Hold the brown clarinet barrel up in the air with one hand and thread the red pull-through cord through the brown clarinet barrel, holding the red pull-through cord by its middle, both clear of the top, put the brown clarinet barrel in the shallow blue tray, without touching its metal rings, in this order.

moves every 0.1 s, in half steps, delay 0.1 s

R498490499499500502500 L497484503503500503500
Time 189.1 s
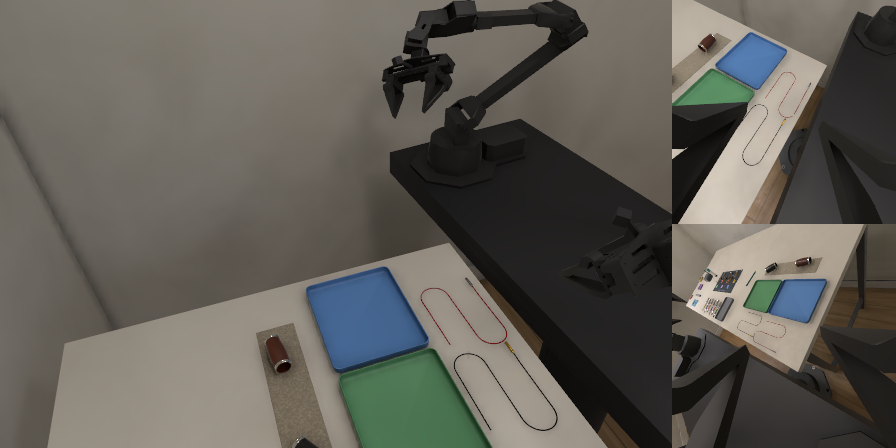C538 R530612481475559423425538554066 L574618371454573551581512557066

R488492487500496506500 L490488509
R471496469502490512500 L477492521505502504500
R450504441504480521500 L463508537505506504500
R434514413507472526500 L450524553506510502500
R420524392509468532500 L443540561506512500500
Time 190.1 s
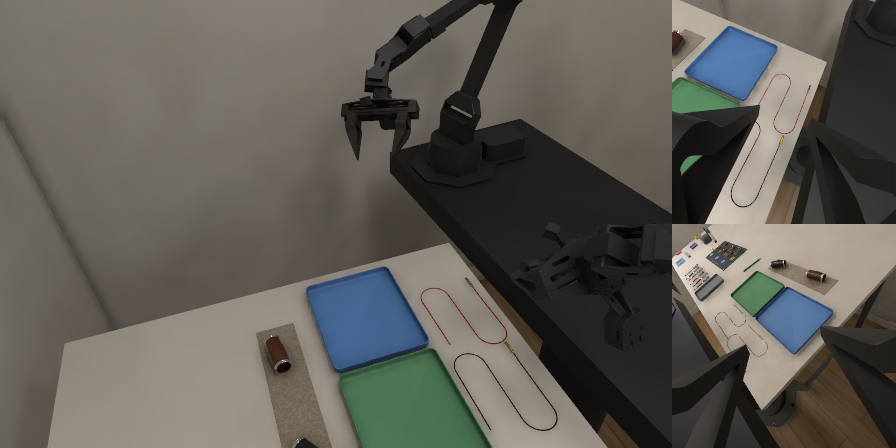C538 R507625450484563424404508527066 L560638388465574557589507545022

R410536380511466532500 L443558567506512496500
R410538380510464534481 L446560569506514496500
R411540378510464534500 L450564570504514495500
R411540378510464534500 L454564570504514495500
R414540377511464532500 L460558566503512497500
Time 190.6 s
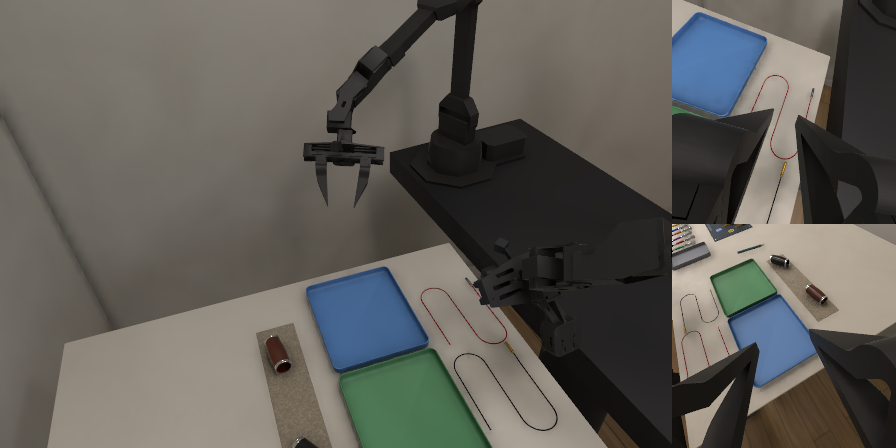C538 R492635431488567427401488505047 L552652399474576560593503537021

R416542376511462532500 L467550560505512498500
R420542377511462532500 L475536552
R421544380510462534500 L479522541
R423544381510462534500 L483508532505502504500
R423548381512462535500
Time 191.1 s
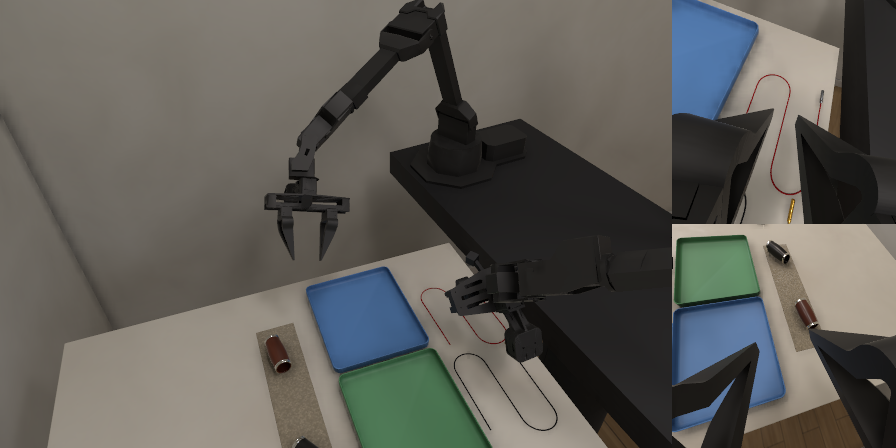C538 R476648409492572431407470479047 L548663406479576561595500532021

R431546388509466532500
R441542401507474526500
R457532420503482519500
R471520439499490513500
R481506456
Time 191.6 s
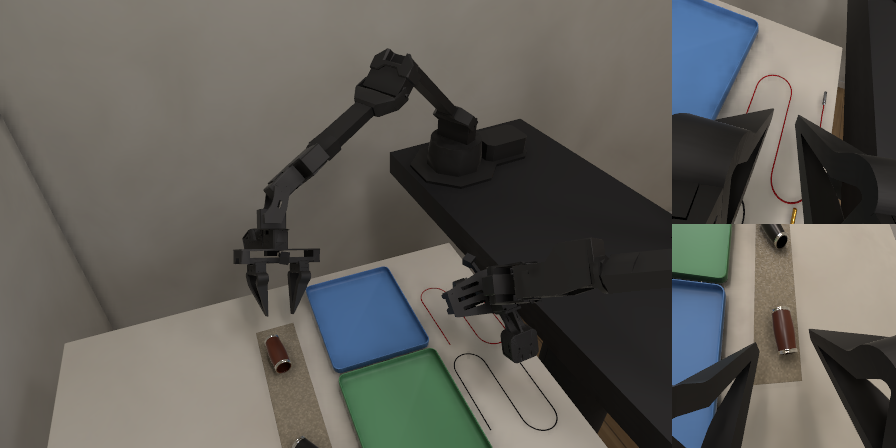C538 R466661393494576435416460462047 L548664407479576561594500533021

hold
hold
hold
R497474486 L495480513
R496486479492504503500 L495494517500504506500
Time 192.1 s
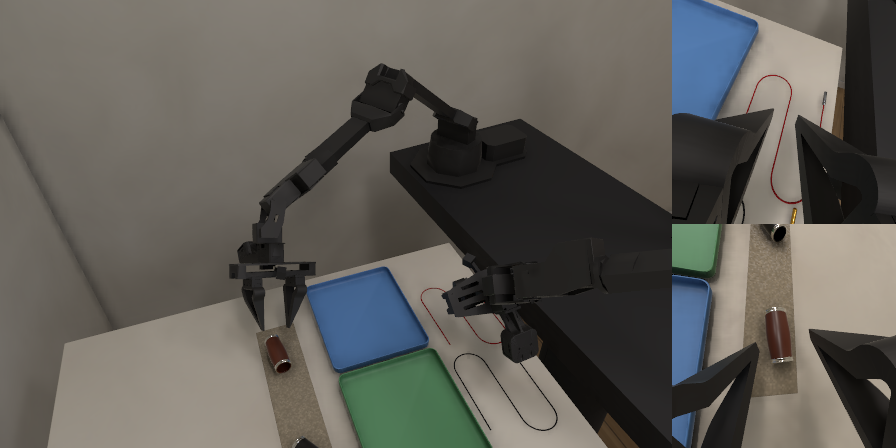C538 R464663390493576435417460462047 L548664407479576561594500533021

R494502472488506502500 L498510521497508507500
R492516462486510503500 L500526526493510506500
R492524460486508503500 L501536530493512506500
R493518463490506504500 L499538534
R496510468 L497538535499506504500
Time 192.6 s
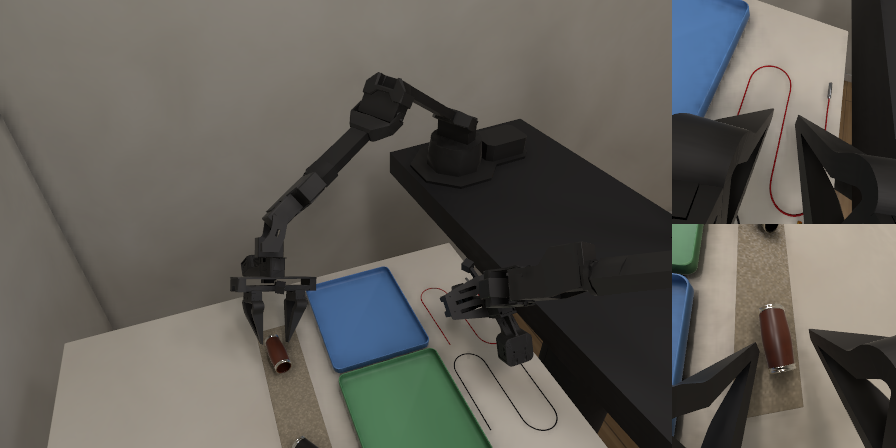C538 R463672387491573432415459468047 L548672409481579558596502528021

R495496474 L495528533
R494486476492500503493 L493516527
R495480481 L491504522505500504500
R496474483494500504493 L491496518
hold
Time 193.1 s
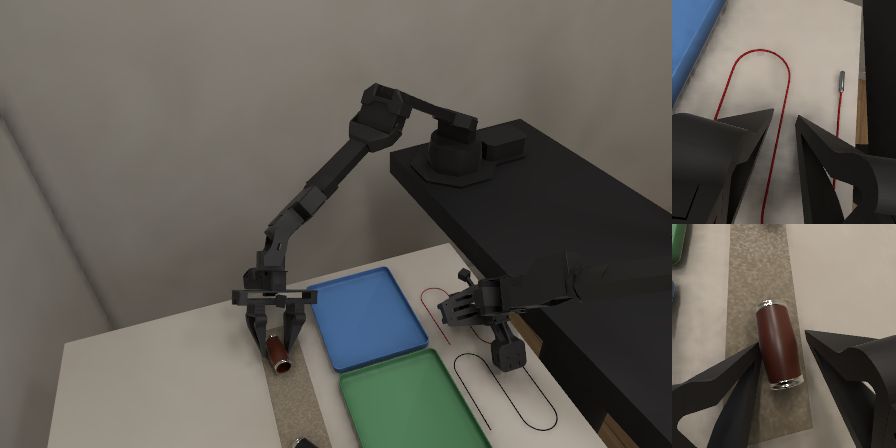C538 R463675385491573432414459468033 L549679412482579558596502527022

R497472486494500504493
L495490513503502503493
R497472486494500504493
L496492511
L492492510502500505494
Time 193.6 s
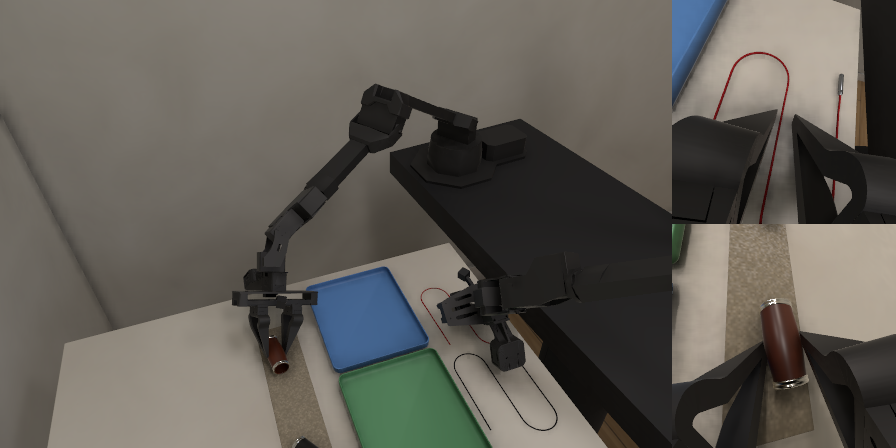C538 R463675385490572432414459469030 L549679412482579559596502527015

R496472488496500505504
L491492507502500505497
hold
L491490505501500503497
hold
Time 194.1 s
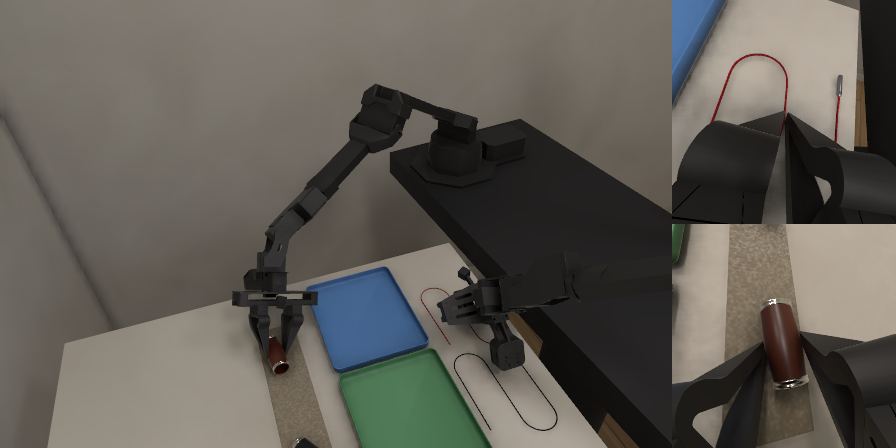C538 R463675385490573432415459468030 L549679413482579559597502526000

L490492503501498503500
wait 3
R502436490493498506500 L492440514506500507500
R509406495491492511500 L496390526511502509500
R520384504490476524500 L502336538513502512500
R529366508487456538500 L508294551514502512500
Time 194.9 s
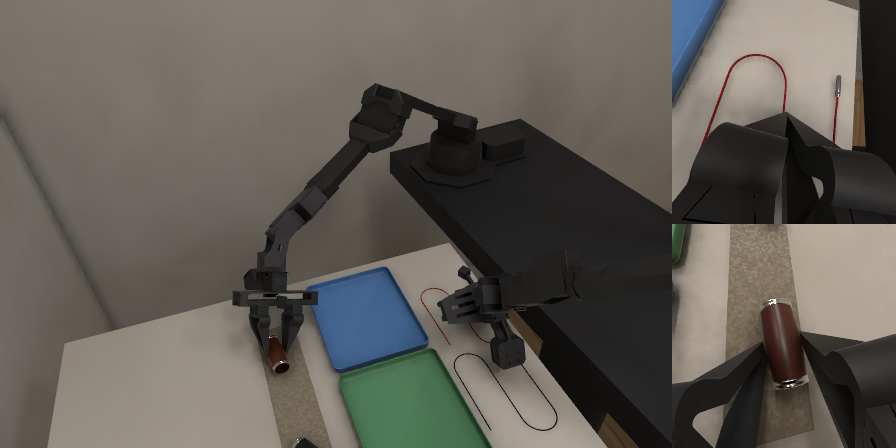C538 R465673386491573432417457465030 L549673414482578559596501527000

R546372510485442548500 L517276561514502512500
R559390509486436550500 L521274565514502512500
R566404512485436552500 L524274564514502512500
R574412510485436554500 L524274559515502510500
R578418510482436555500 L522280552515502510500
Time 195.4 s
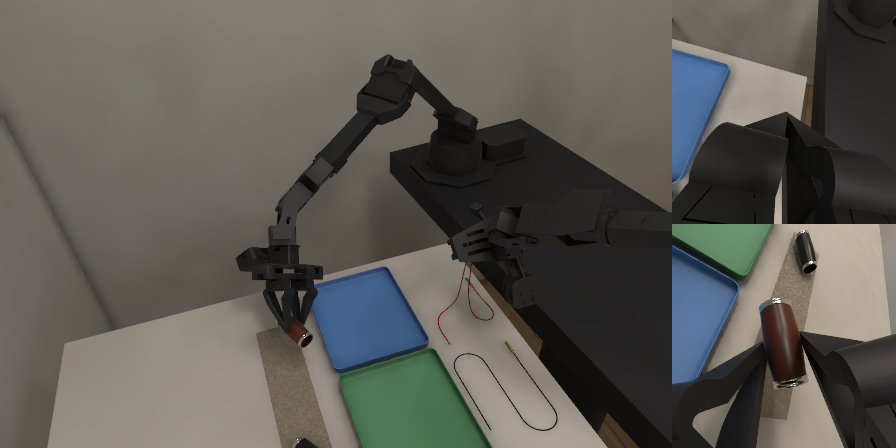C538 R475662389499568427452436440030 L553643423481575563596502528000

R582424510481436557500 L521290543515500510500
R585430508479438556500 L518314531515500510500
R587434509479440558500 L514334519515500510500
R589438510477442557500 L509356506515500510500
R589440508476442559500 L503370497516498509500
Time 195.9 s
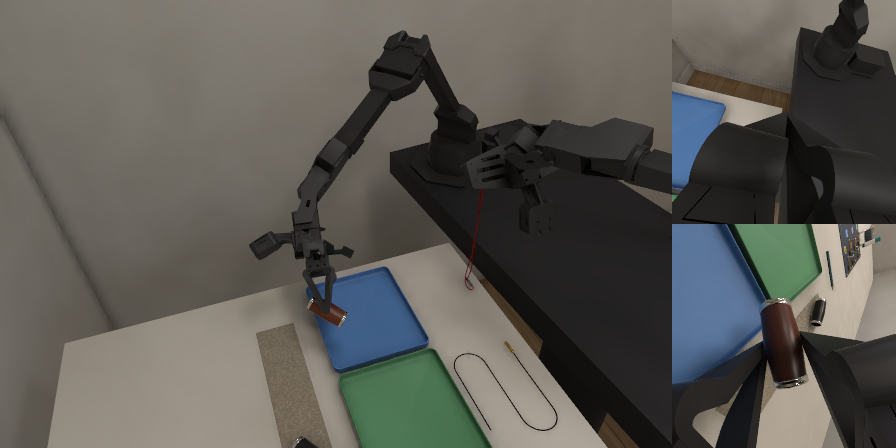C538 R492657393510563423514422439030 L556615430480572567596502528000

R589444508476444559500 L498378488518498509500
R586446507475446561500 L493378480518500509500
R587450505475446563500 L488372471518498509500
R589452504475448563500 L483364463518498509500
R590454502475448563500 L483354452518498509500
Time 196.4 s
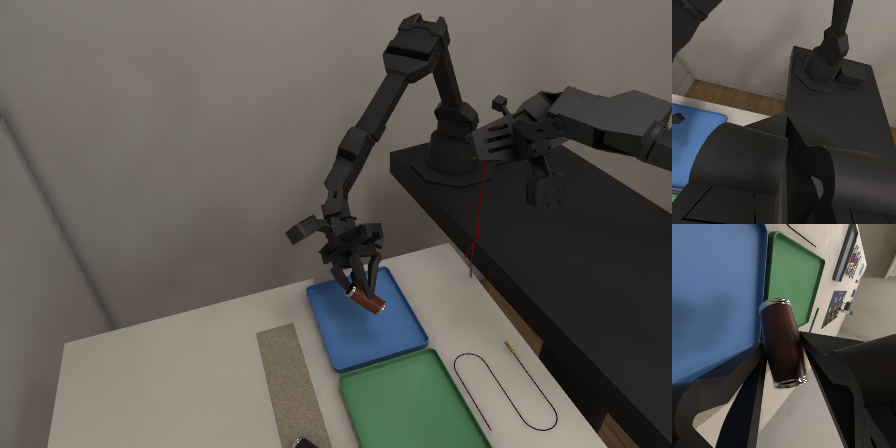C538 R508654396516558420565433465030 L555602428479568570596501528000

R592454501473448562500 L483350441517500511500
R591454498472450564500 L485346425517500511500
R591456498472450564500 L485346408517500511500
R591456494471452566500 L487350398517498511500
R591458489472454564500 L490356392517498511500
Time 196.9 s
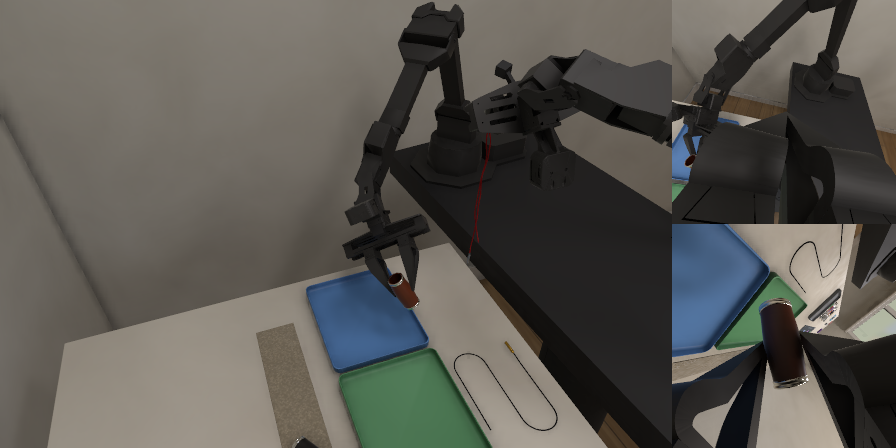C538 R524652397521555419593462499030 L551585417478564574596501528000

R584458484472458560500 L494366398517498511500
R578458482474462554500 L499374407515500510500
R568452476478474539500 L502388421514500512500
R561448473483484526500 L505400433514502512500
R549446470487494512500 L507420445513500510500
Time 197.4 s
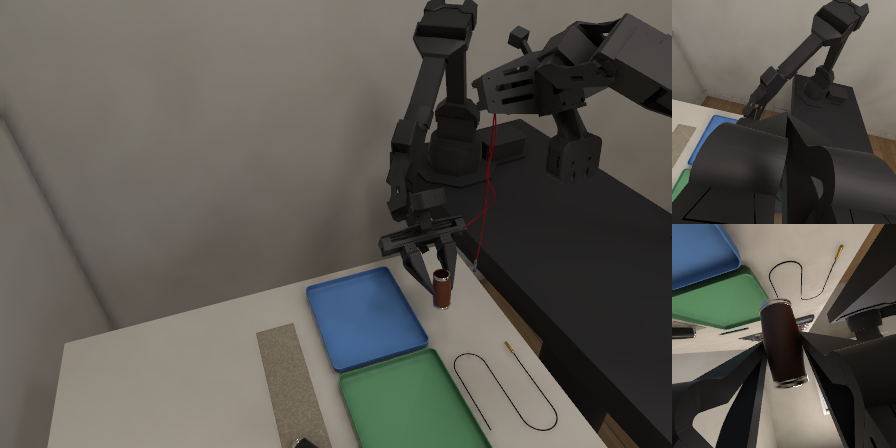C538 R540650394524552418596500528030 L547569399476559577596501529000

R536448474 L508436454
R522452479490500503500 L510448465510500508500
L512456477
hold
hold
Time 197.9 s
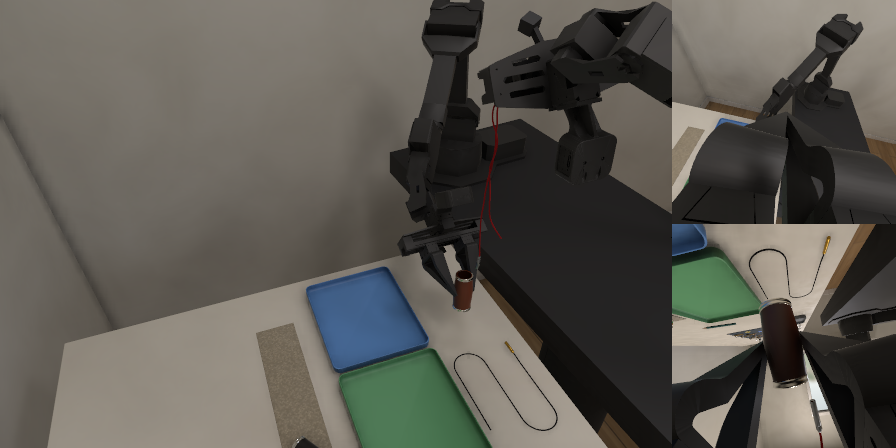C538 R545649392524552418596502529030 L547565394475556579596500529000

hold
hold
hold
hold
hold
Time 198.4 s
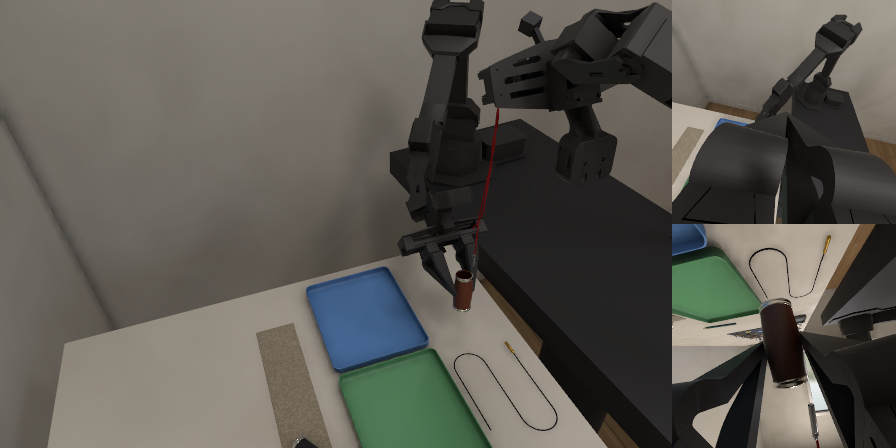C538 R545649392524552418596502529030 L547565395476556579596500529000

hold
hold
hold
hold
hold
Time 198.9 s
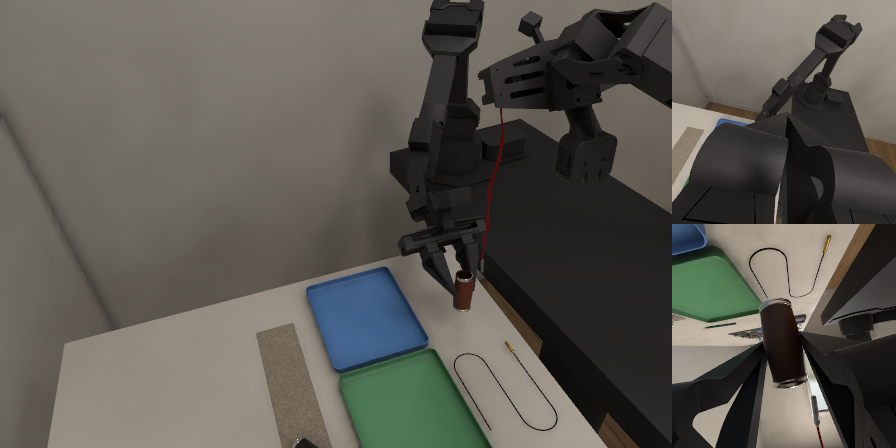C538 R545649392524552418596502529030 L547565395476556579596500529000

hold
hold
hold
hold
hold
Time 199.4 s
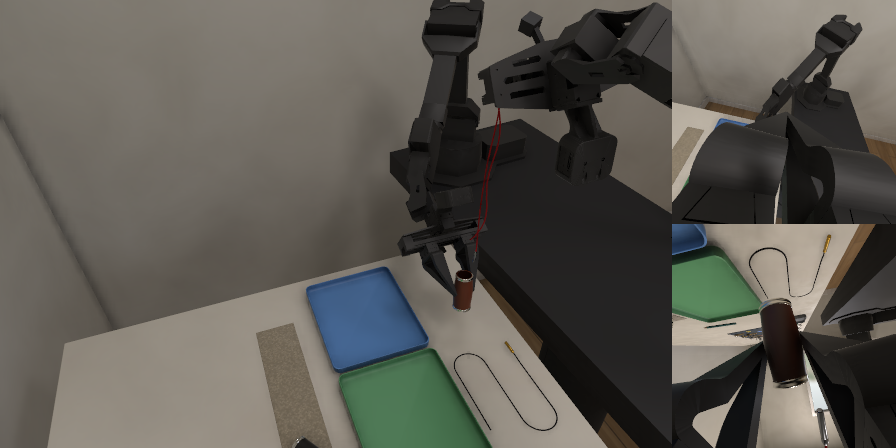C538 R545649392524552418596502529030 L547565395476556579596500529000

hold
hold
hold
hold
hold
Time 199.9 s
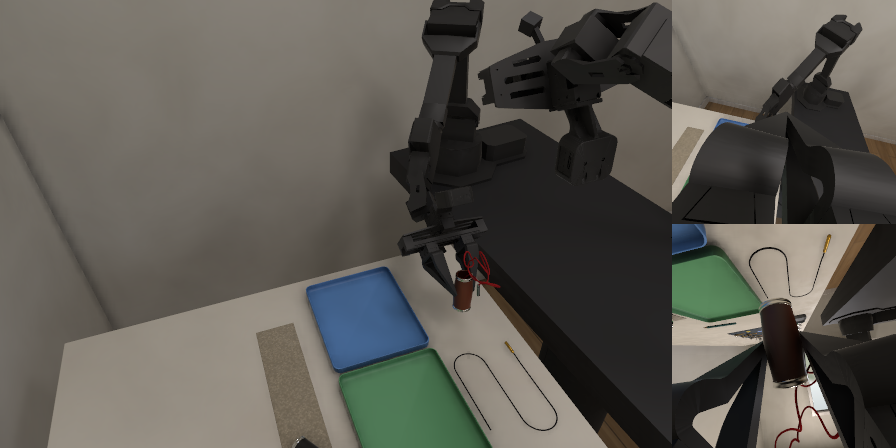C538 R545649392524552418596502529030 L547565395476556579596500529000

hold
hold
hold
hold
hold
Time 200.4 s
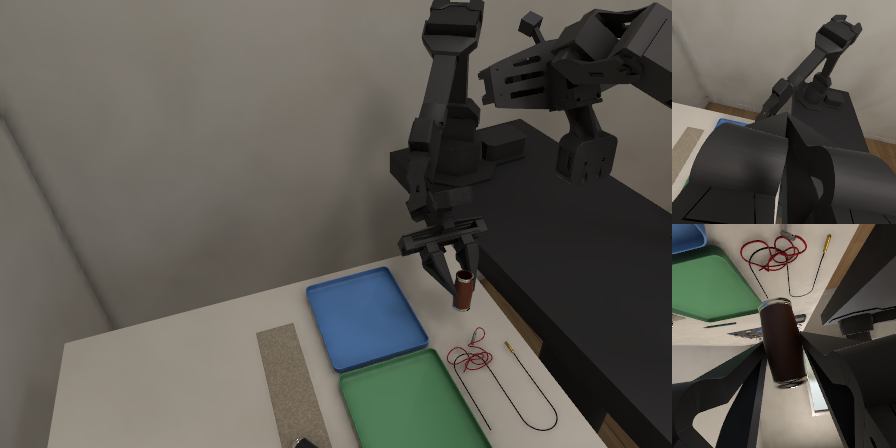C538 R545649392524552418596502529030 L547565394476556579596500529000

hold
hold
hold
hold
hold
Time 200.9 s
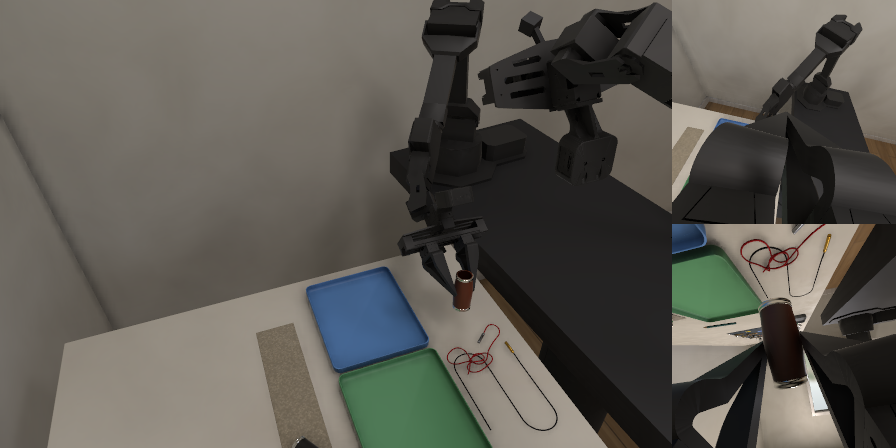C538 R545649392524552418596502529030 L547565394476556579596500529000

R499458491 L513470490506500507518
R495460502 L510490487505502509500
R486464518493500501500 L509516482502508512500
R479468537 L505562476491528518500
R471470551 L503600471478548523500
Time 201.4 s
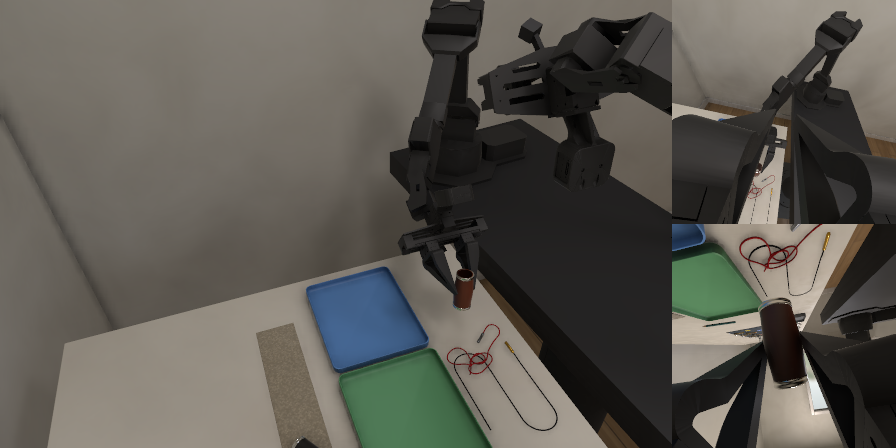C538 R545648394525551418596502530030 L547569394477556580597502526018

R468472558 L502622464466566530500
R471472562494500504500 L502634464461572532500
R473472562 L505636467461576534500
R473472562 L509632473462578536500
R475474557 L509630473462580536500
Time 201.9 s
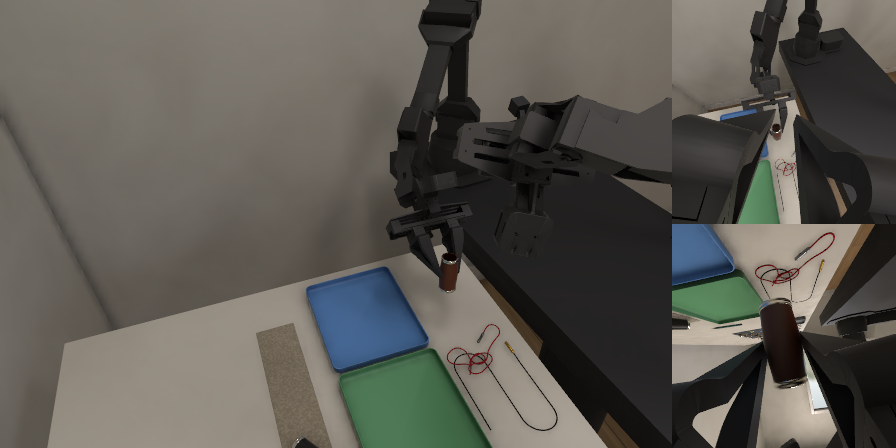C538 R540648405524552418595502530030 L547595388499572570594524477018

R478476549 L506630474462580536500
R483476536 L505632478462580536500
R487476527 L503632482462580536500
L500632483461580538500
L498630484461578538500
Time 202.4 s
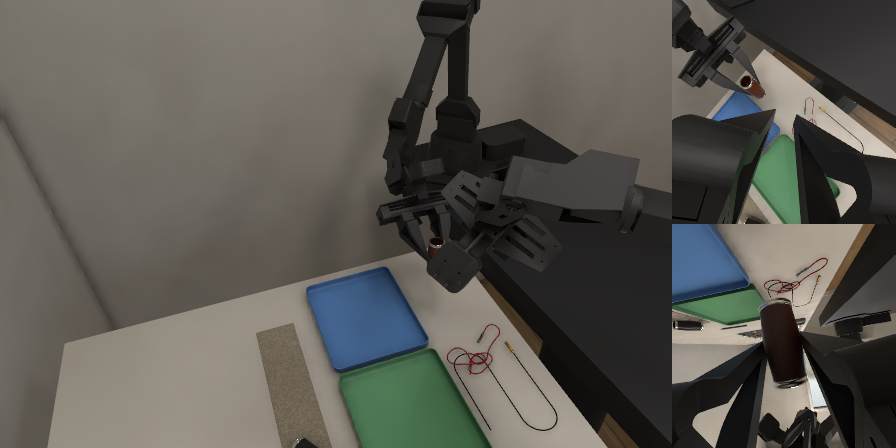C538 R537648414524552418596502530030 L547622383511589545559530425018

L495630485460578540500
L493630486460580540500
L489630489460580540500
L485626494461578538500
L486616498468564530500
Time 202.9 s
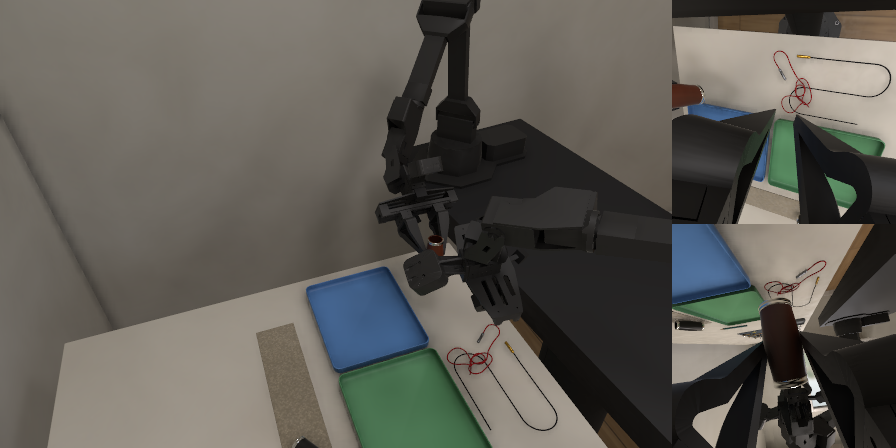C538 R537648414524552418595502530030 L546652379501599511499511401018

L485600505478546523500
L483576510490526515500
L480550513497512512500
L484524513
hold
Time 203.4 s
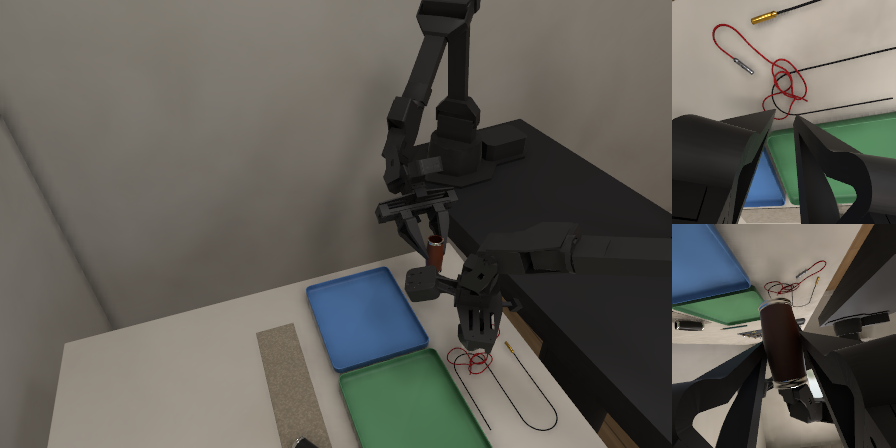C538 R537648414524552418595502530030 L543668379493600502479500402018

hold
hold
L491504496501502503500
L488520487502500501500
L485534483
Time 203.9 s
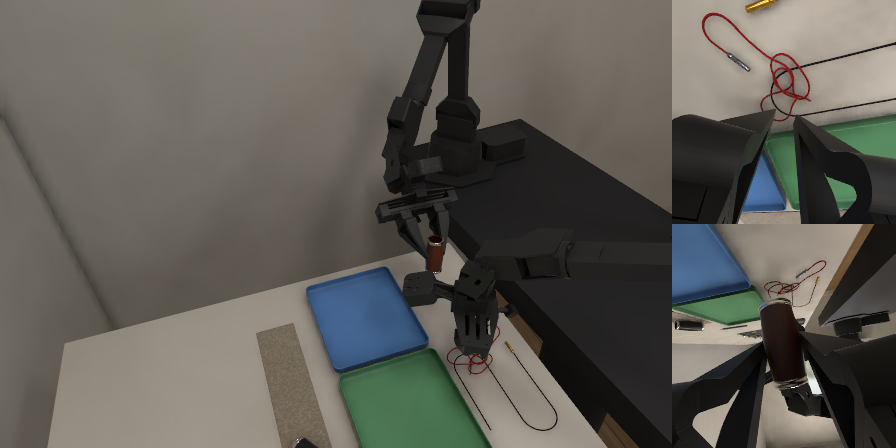C538 R537648414524552418595502530030 L543670379492600502478500402018

L484540481
L486534486
L491526494501500503500
L494514500
L494506500
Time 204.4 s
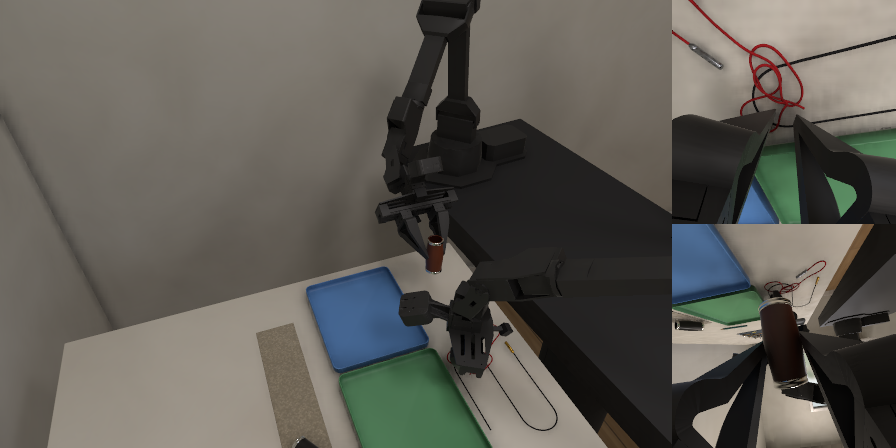C538 R537648415524552418595502530030 L541678377493600502479500402018

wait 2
L494504500501502503493
hold
L495502502501502503495
hold
L497502507501502503497
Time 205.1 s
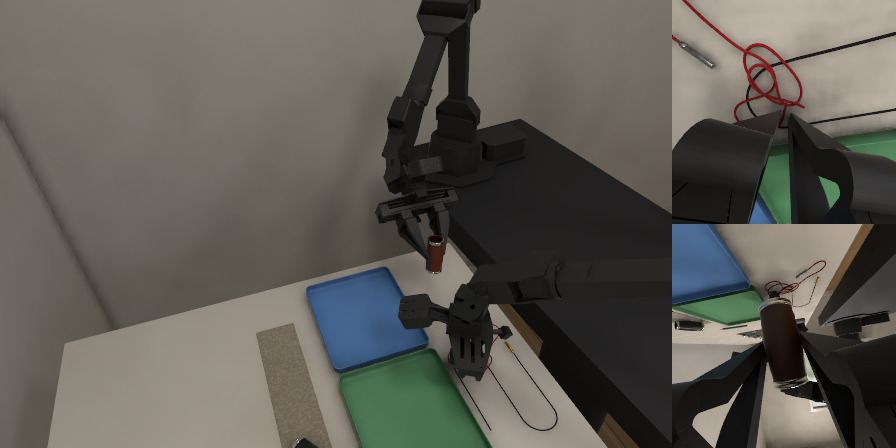C538 R537648415524552418595502530030 L541678376493600501479500402007

hold
L497502512504502501497
hold
hold
R491480490 L493454512505500504500
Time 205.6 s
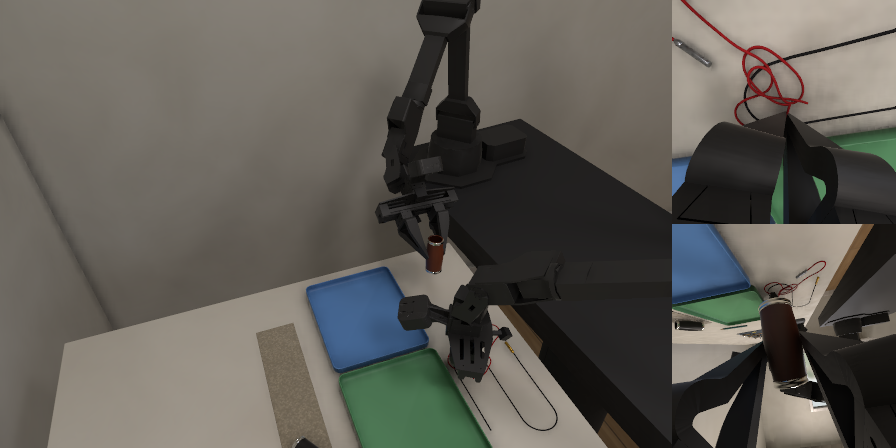C538 R537648415524552418596502530030 L541678375493600501479500402000

R490484481496500500500 L494408515508494507500
R490488472496496500500 L506362528520462510500
R492490462496494500500 L515318547535426514500
R493490458496492500500 L529302561546400514500
R496488455496490500500 L543304565550394509500
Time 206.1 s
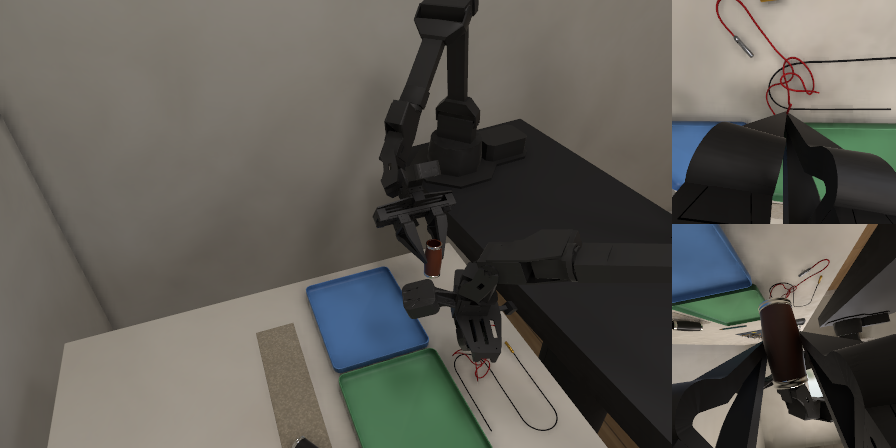C538 R535649411526552418595502531030 L543661379489599510512511401000

R499488454494490500500 L543302565553398506500
R499488454493490501500 L539298563555404503500
R498488456493490501500 L536304555556410499500
R498486458495490502500 L531318547557414497500
R498486456496490500500 L520338532556418495500
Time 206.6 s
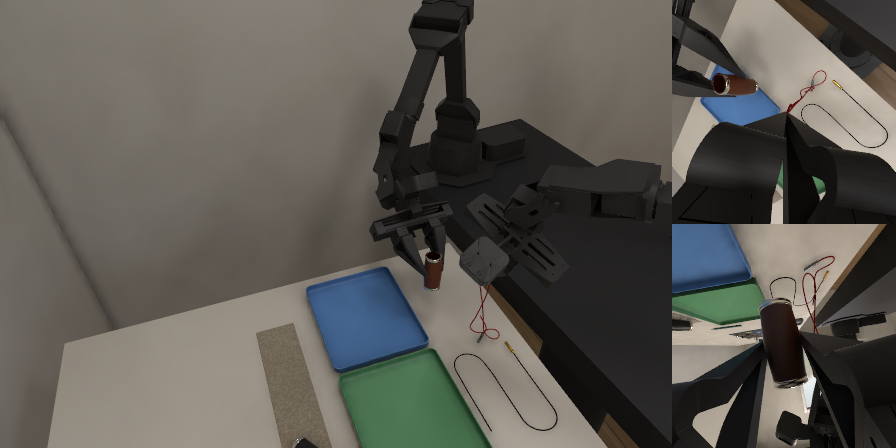C538 R535651404531551420593502537030 L551628390476592531575537446000

R498486456496490500500 L508362516555422492500
R501484455494490500500 L502382505556428490500
R501484455494490500500 L498396499554434489500
R503482456494490500500 L491404490552438489500
R503482454495490502500 L487406484550440488500
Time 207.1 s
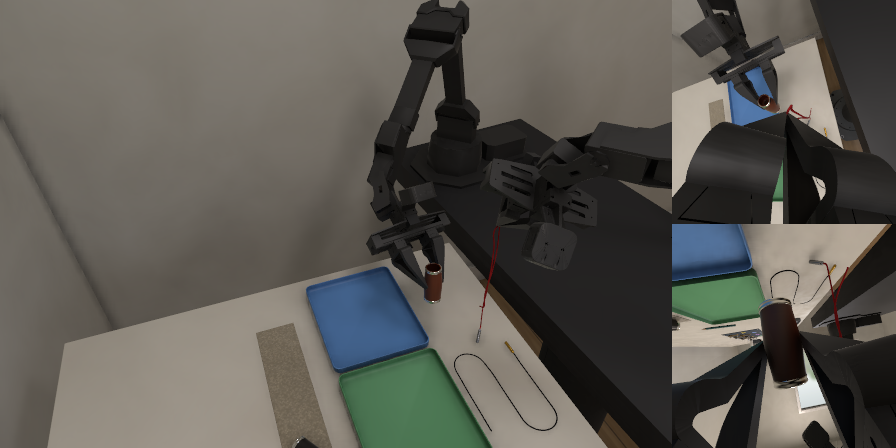C538 R534651398536550421591501542030 L552613392468584545592538495000

R505480455495490502500 L481394477550446488500
R505480455495490502500 L478380474550452488500
R507478455494490500500 L473370470548456487500
R506478457494490500500 L469362470548458489500
R509476456494490500500 L469366477544462488500
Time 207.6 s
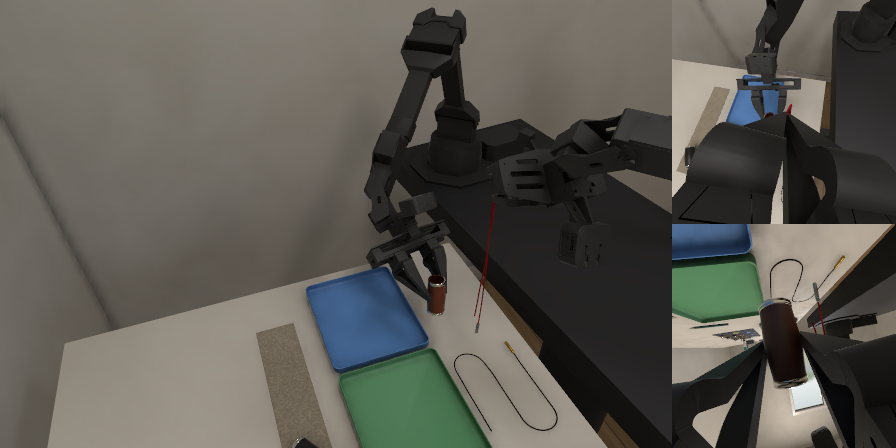C538 R535652391541550424588501547030 L547597388461573556590519539000

R511474457495490502500 L468376483540466486500
R513472456495490502500 L470378488538470487500
R517470457495490502500 L472386489533474487500
R516470461494490500500 L472396489523482492500
R516470466494490500500 L473404487513490499500
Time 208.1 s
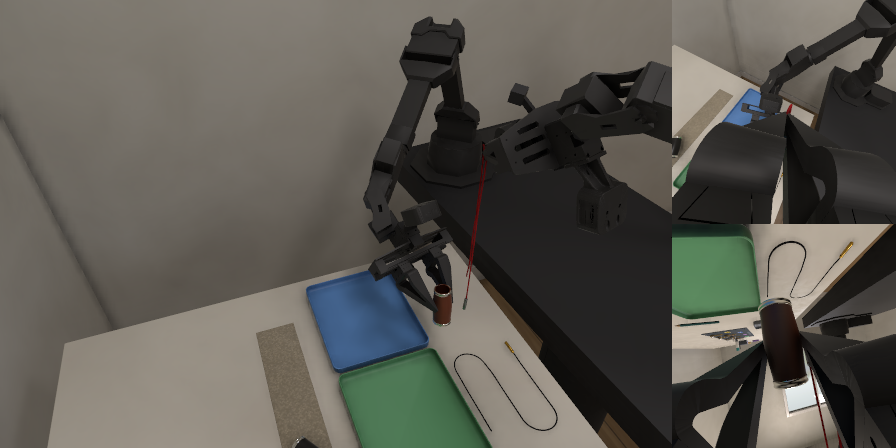C538 R537651385545550426585501552030 L542580386457566562583501556000

R515470469 L477414487
R513470473495494502500 L482426486
R512470477495494502500 L486438486
R510472480 L489450489
L493462491
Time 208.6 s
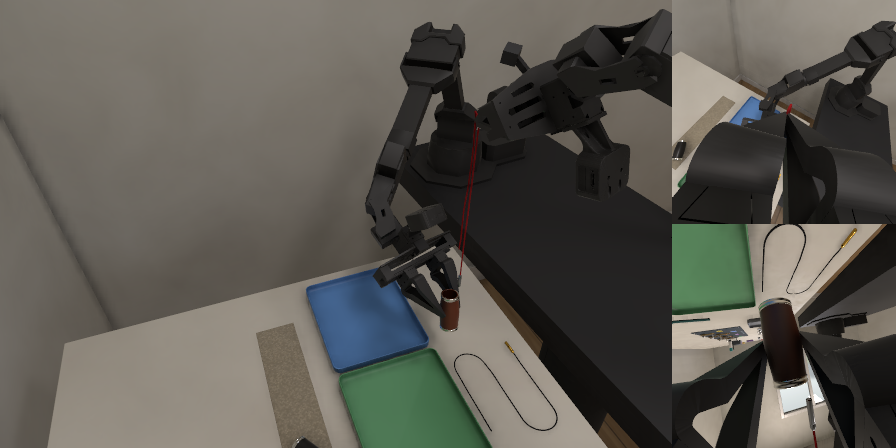C538 R538649382548550427583500555030 L538570384457565563582499557000

hold
L499474493
hold
hold
hold
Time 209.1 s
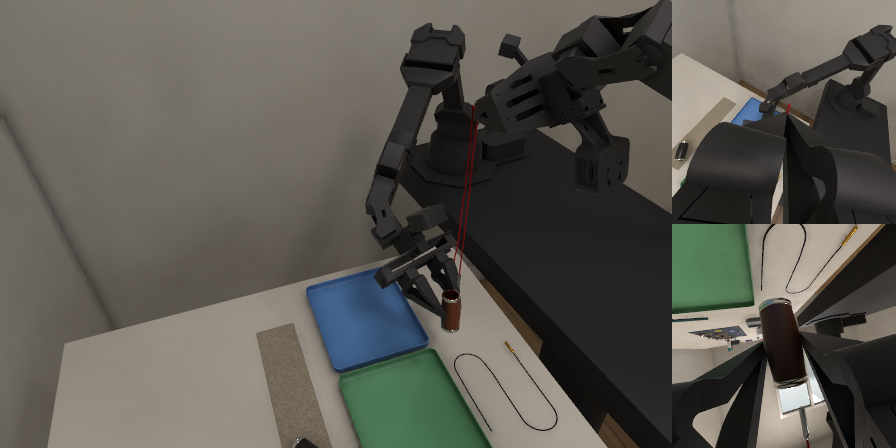C538 R539649382548549427583501555030 L538569384457565563582499557000

hold
hold
hold
hold
hold
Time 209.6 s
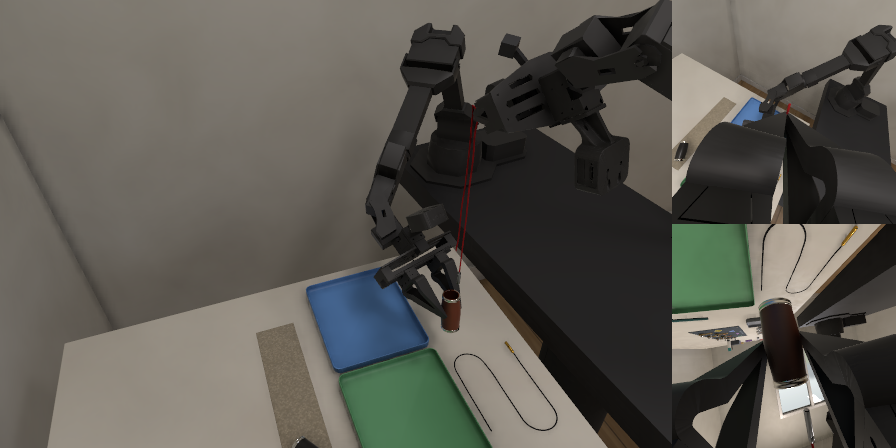C538 R539649382548549427583501555030 L538569384457565563582499557000

hold
hold
hold
hold
hold
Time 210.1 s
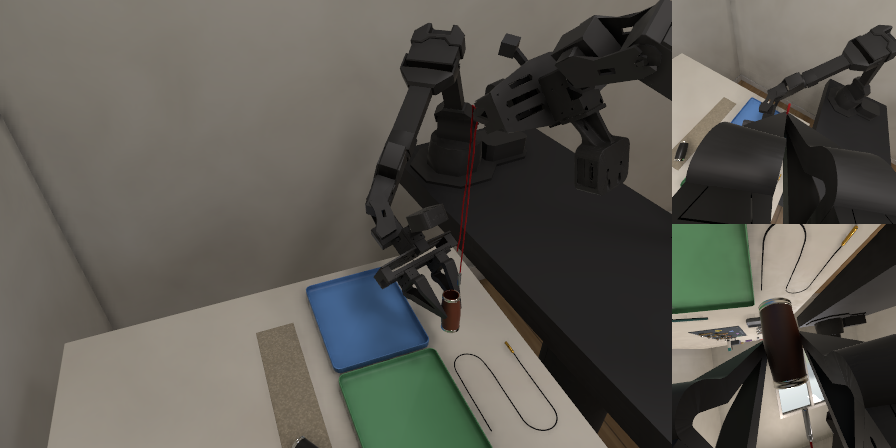C538 R539649382548549427583501555030 L538569384457565563582499557000

hold
hold
hold
hold
hold
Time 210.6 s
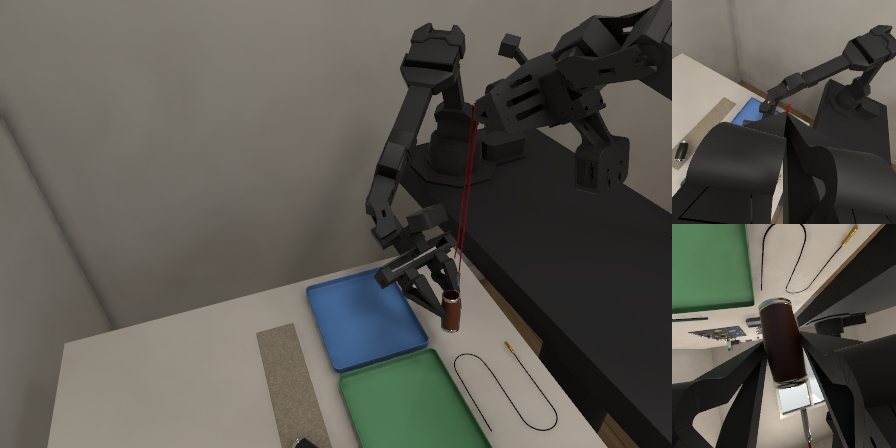C538 R539649382548549427583501555030 L538569384457565563582499557000

hold
hold
hold
hold
hold
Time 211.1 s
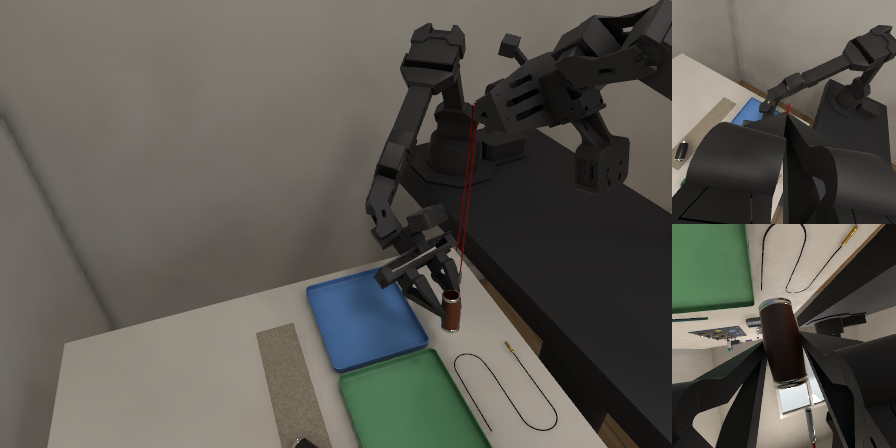C538 R539649382548549427583501555030 L538569384457565563582499557000

hold
hold
hold
hold
hold
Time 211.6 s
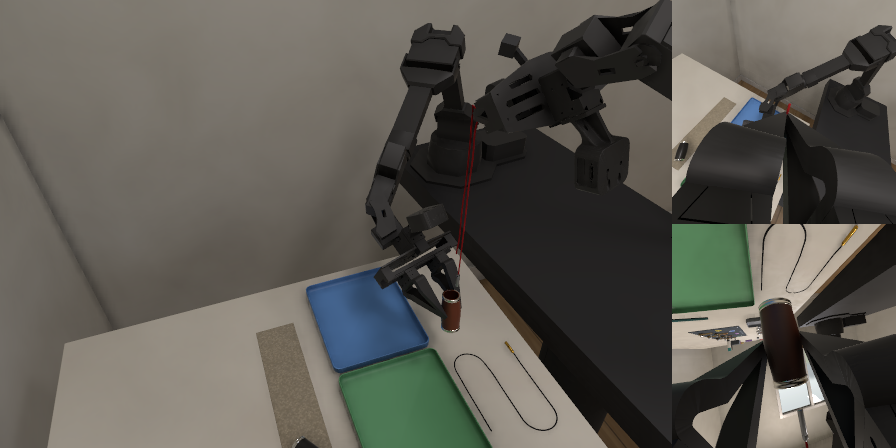C538 R539649382548549427583501555030 L538569384457565563582499557000

hold
hold
hold
hold
hold
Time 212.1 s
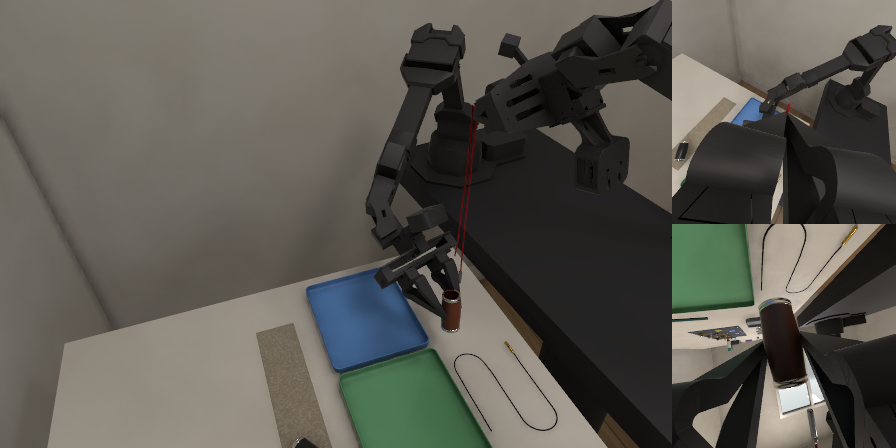C538 R539649382548549427583501555030 L538569384457565563582499557000

hold
hold
hold
hold
hold
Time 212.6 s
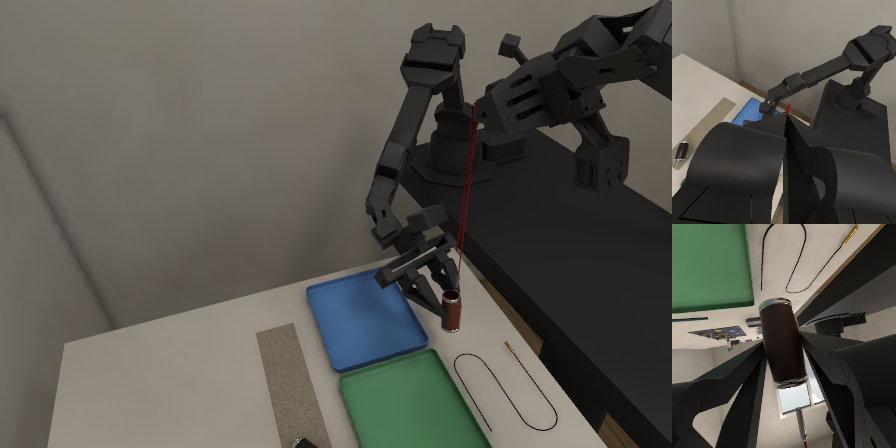C538 R539649382548549427583501555030 L538569384457565563582499557000

hold
hold
hold
hold
hold
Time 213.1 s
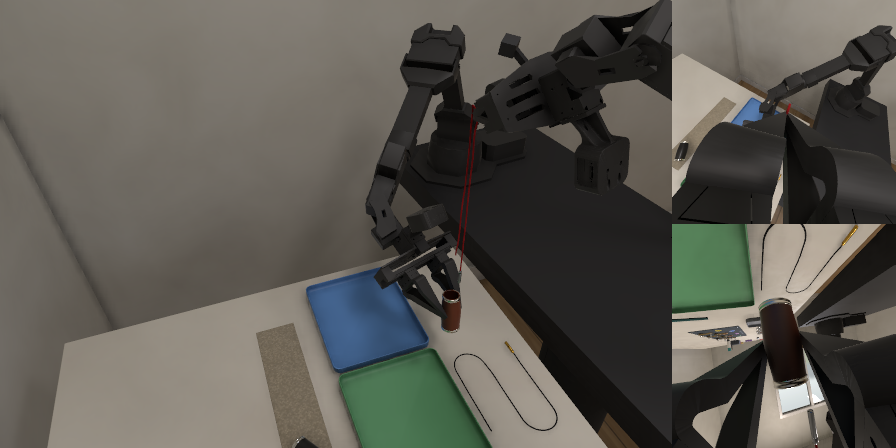C538 R539649382548549427583501555030 L538569384457565563582499557000

hold
hold
hold
hold
hold
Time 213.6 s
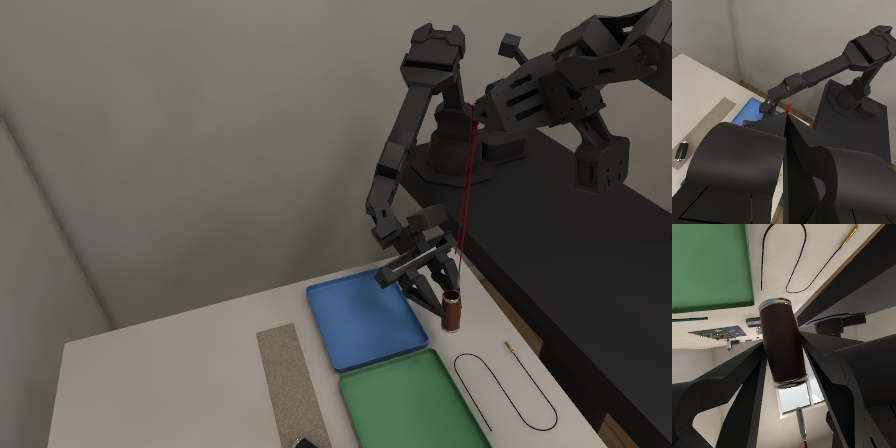C538 R539649382548549427583501555030 L538569384457565563582499557000

hold
hold
hold
hold
hold
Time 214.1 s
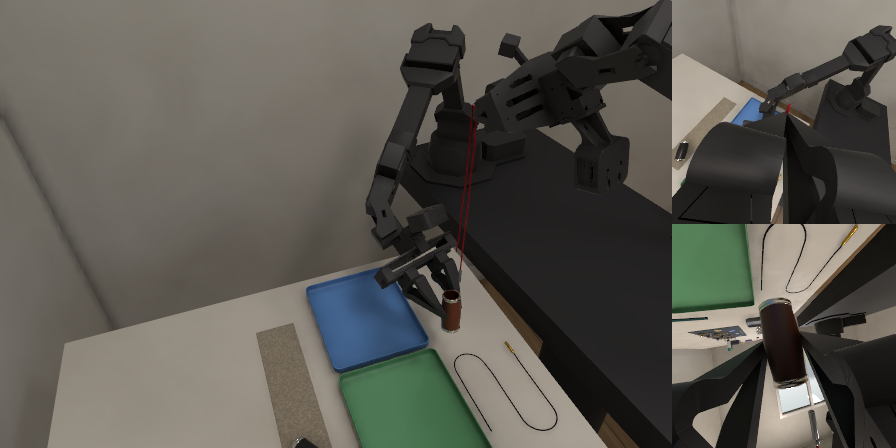C538 R539649382548549427583501555030 L538569384457565563582499557000

hold
hold
hold
hold
hold
